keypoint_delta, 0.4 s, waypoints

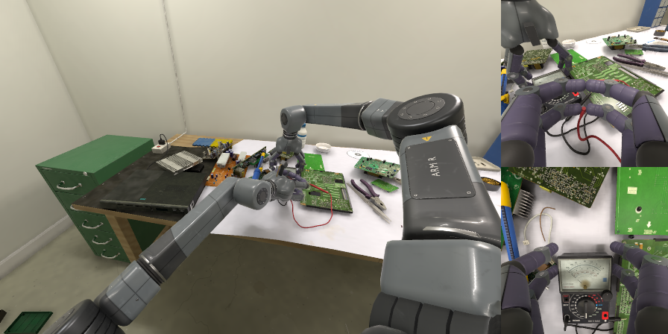R 172 467 786, 4 98 21, 98 0 -19, 87, tips 22 -53 176, 22 53 176, -22 56 176, -22 -56 176. L 173 423 604, 63 33 70, 72 8 -69, 0, tips 22 9 155, 22 -7 155, -22 -13 156, -22 11 156. Camera 505, 0 51 86, 100 0 0

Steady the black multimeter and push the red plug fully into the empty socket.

R493499468496502499505501498t500501500i500500500m500484499r500516499 L499506498502497501502497501t500498499i500503498m500503499r500497498
